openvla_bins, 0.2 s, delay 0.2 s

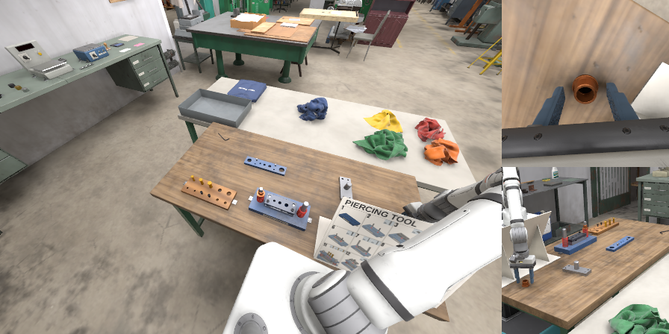R 674 259 737, -1 62 78, 13 78 -62, 56. Base. Camera 766, 0 -62 -78

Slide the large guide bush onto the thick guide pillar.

127 128 128 128 128 128 37 128 128 128
